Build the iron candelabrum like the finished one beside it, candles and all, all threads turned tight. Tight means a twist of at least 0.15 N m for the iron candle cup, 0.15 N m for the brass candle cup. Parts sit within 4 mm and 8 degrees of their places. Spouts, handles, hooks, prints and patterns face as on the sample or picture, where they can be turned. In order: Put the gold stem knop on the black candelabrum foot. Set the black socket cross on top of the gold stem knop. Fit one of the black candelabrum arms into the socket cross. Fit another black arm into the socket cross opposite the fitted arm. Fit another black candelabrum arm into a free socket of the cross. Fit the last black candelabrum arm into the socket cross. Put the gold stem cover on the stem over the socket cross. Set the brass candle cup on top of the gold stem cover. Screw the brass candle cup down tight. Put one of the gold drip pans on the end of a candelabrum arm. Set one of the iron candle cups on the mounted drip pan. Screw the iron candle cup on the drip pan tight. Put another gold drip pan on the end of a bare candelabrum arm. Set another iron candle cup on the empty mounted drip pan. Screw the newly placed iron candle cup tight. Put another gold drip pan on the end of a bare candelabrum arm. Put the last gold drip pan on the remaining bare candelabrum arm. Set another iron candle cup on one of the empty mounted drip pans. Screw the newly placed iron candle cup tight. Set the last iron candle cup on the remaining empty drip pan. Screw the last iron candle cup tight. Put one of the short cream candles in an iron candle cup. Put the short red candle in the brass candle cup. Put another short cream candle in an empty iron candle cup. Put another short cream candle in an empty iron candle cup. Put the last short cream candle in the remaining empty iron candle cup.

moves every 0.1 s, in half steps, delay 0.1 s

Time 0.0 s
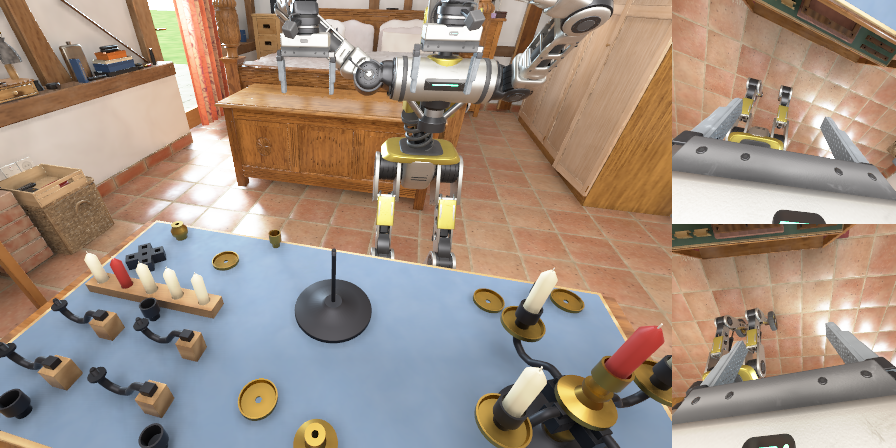C536 R487551462500600500400500508110e472509531 L564545439500600500400500508110e634503448

hold
B500500497
B499500489
B499500477
R499500501 B499500466
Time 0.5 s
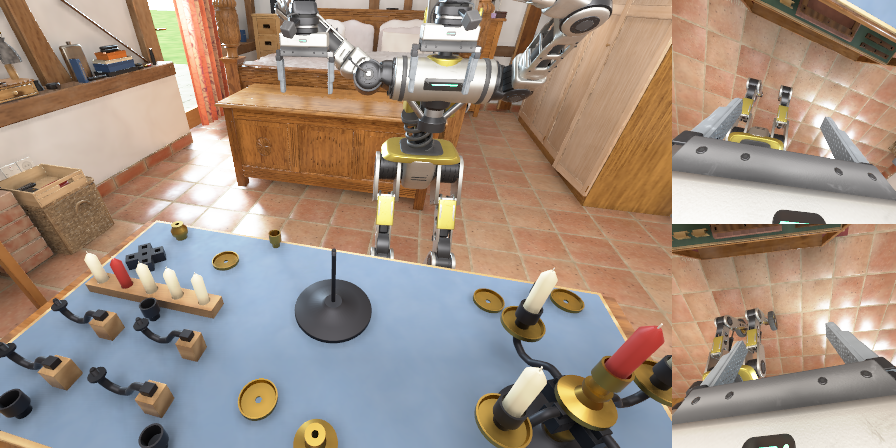C536 R485551464500600500401500511110e472509533 L562545440500600500401500511110e633503448

R499500501 B498500456
L499500501 B497500448
B497500440
R499500501 L499500501 B497500433
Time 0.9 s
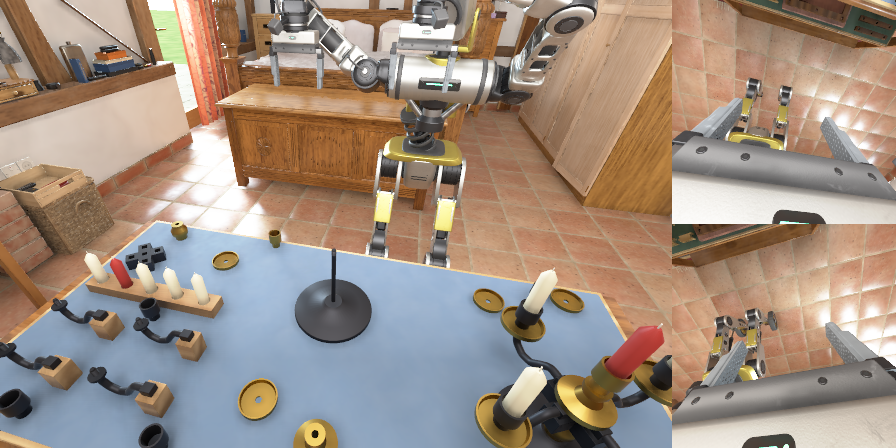C536 R478551480500600500403500525110e474509549 L550545445500600500403500525110e623503443

B497500428
B497501426
R501500501 B496501424
B496500424
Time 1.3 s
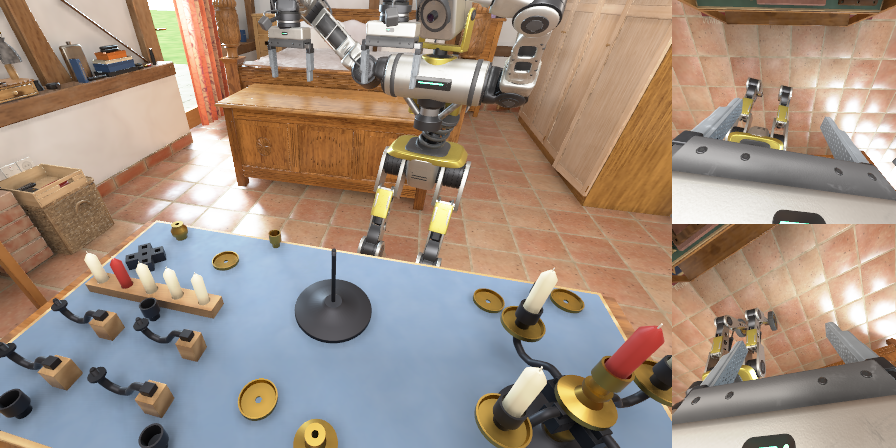C536 R472551507500600500411500546110e483509574 L534545457500600500411500546110e605503438

B497500426
B497500430
B497500435
B497500442
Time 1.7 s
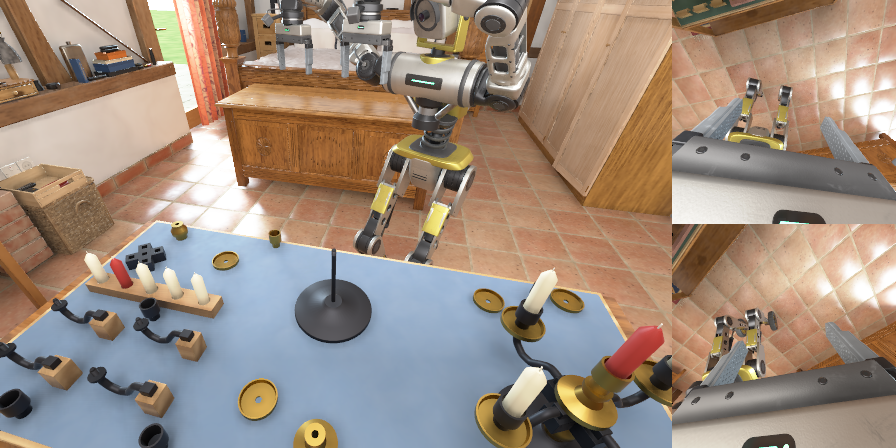C536 R472551535500600500424500565110e498509598 L521545472500600500424500565110e586503438

B498500450
B498500459
R500500497 B499500469
B499500480
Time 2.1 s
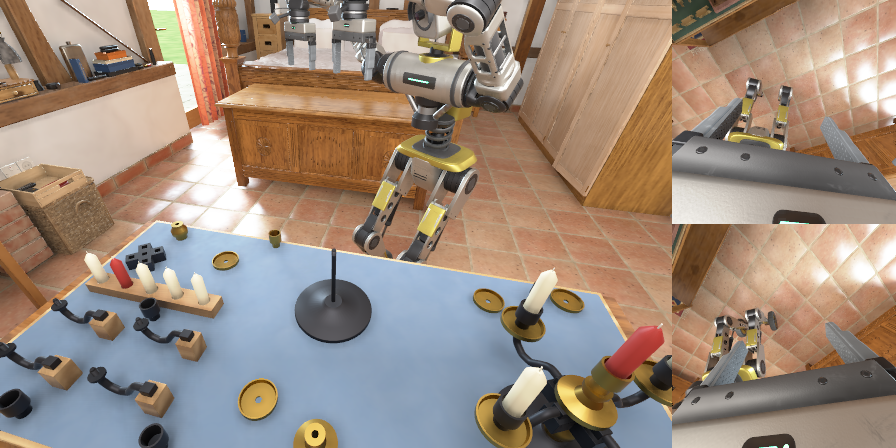C536 R475551551500600500433500574110e512509612 L515545482500600500433500574110e573503440

L500500497 B500500491
R499498499 B504500494
B514500488
B527500476
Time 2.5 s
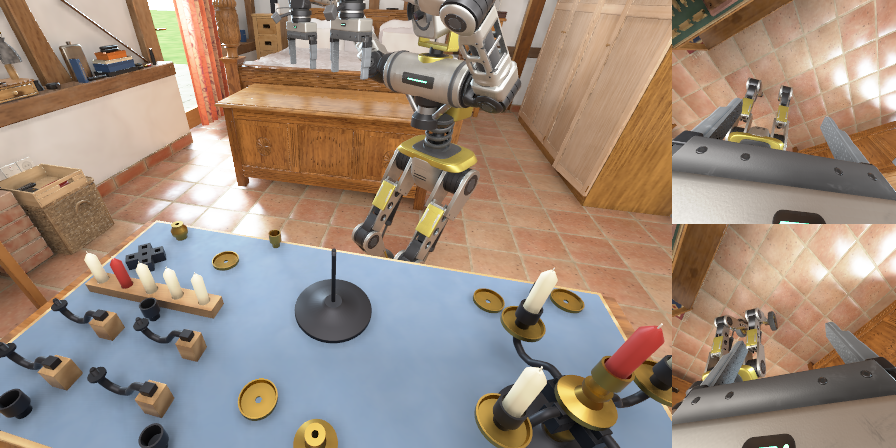C536 R476551555500600500437500577110e515509615 L513545485500600500437500578110e569503441

B539499465
B548498456
R499502501 B555497449
L499500501 B560497444
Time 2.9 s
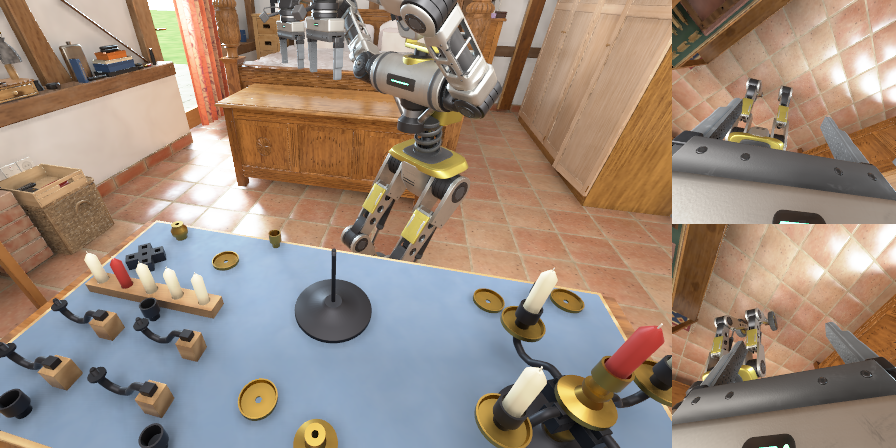C536 R465551557500600500446500584110e512509612 L494545483500600500446500584110e548503433

B562497441
B563497441
B561496443
B556497447
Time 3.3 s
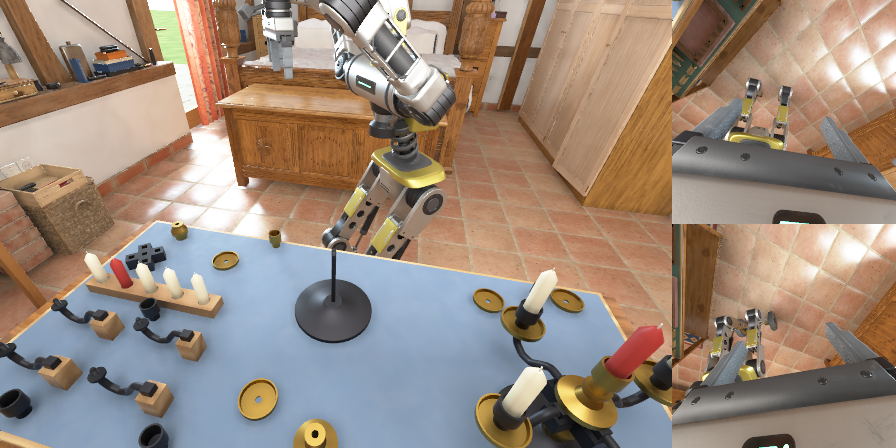C536 R450551563500600500462500593110e506509609 L464545485500600500462500593110e509503426

B550498453
B541498461
B531499470
B520499481
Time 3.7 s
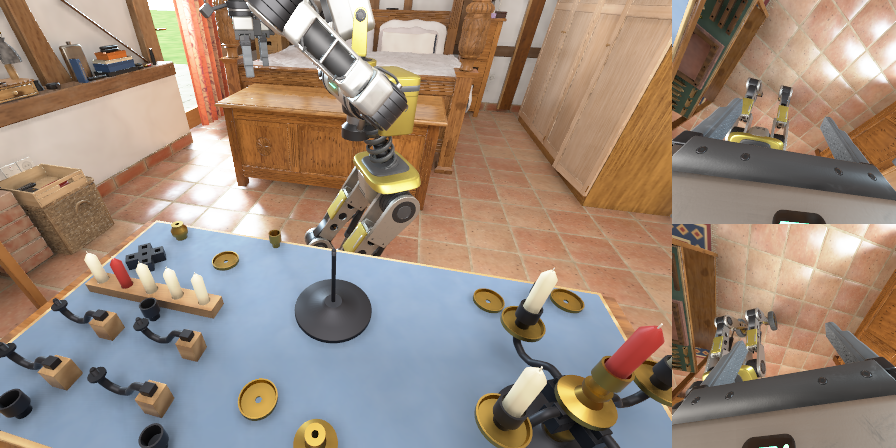C536 R439551570500600500475500597110e500509607 L442545490500600500475500597110e477503426

B508500493
R501498499 B501500503
B501500511
R499500499 B503500519
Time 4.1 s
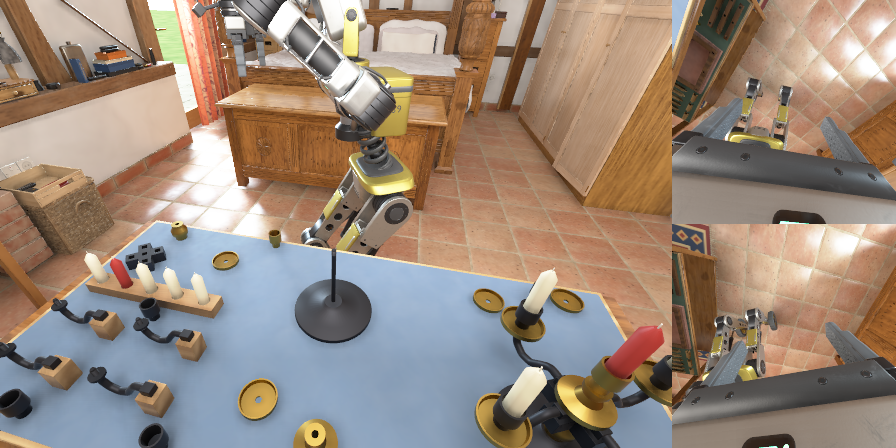C536 R437551570500600500477500597110e498509606 L440545491500600500477500597110e469503427

B505500527
L500500497 B506500534
R500500497 L500500497 B507501541
B508501548
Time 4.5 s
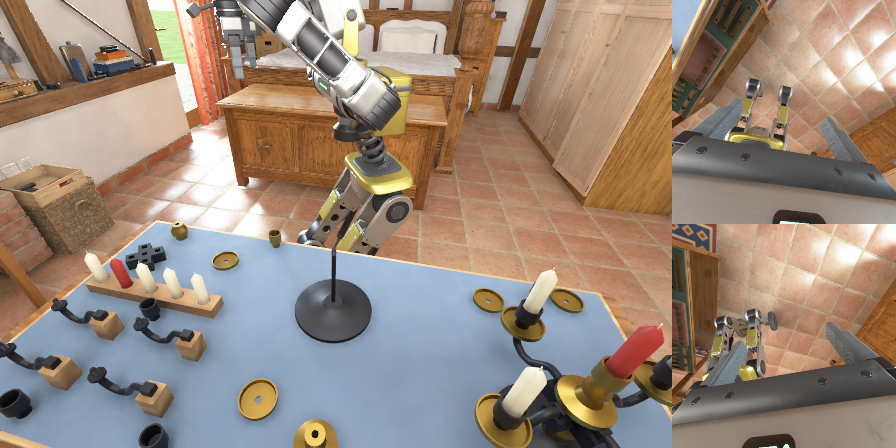C536 R428551561500600500468500595110e488509604 L438545482500600500468500595110e473503422

B509500554
B509500560
L500500500 B510501565
B511501570
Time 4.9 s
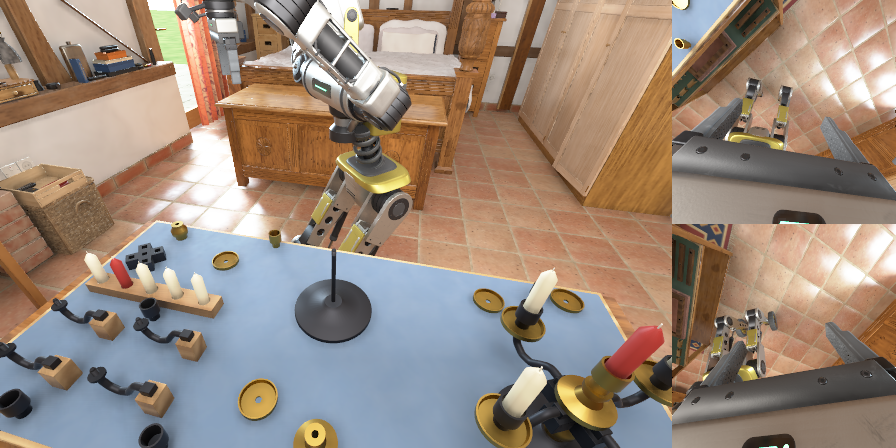C536 R414551542500600500452500588110e467509595 L438545466500600500452500588110e482503413

B512501574
B512501576
B512501578
B512501580
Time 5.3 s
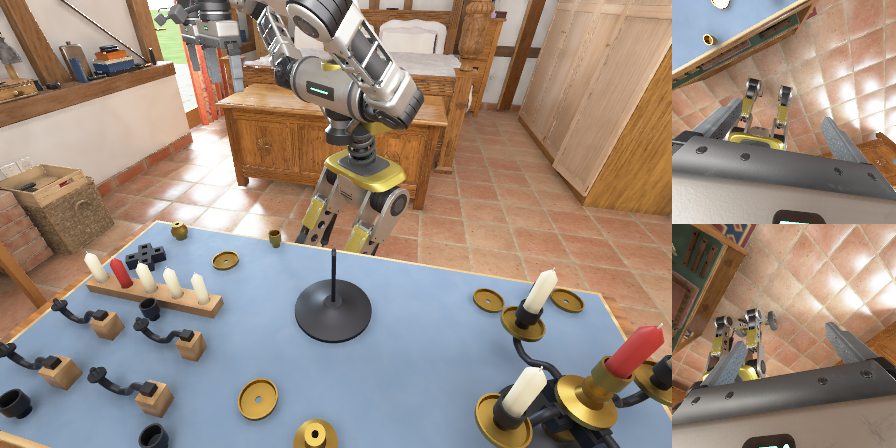C536 R401551513500600500433500574110e441509577 L442545444500600500433500574110e497503404

B513501581
B513501581
R499500499 L501500499 B513501579
B512501577
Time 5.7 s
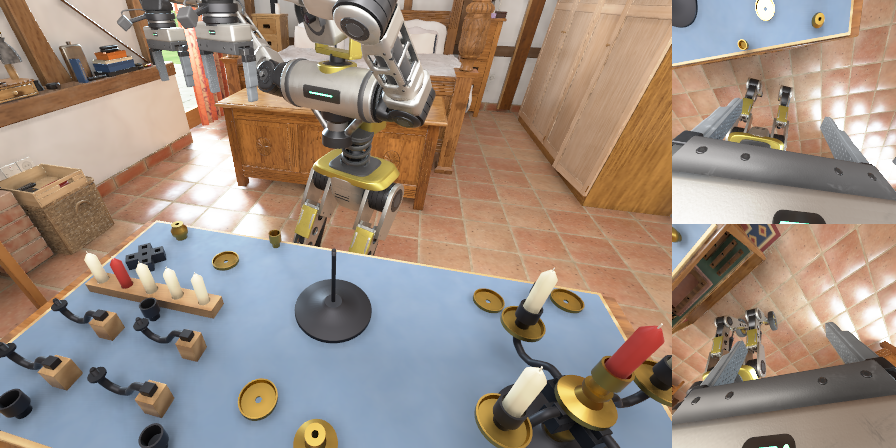C536 R395551480500600500417500555110e417508551 L451545423500600500417500555110e515503398

B511500575
B511500572
R501500501 B511501568
B510501563
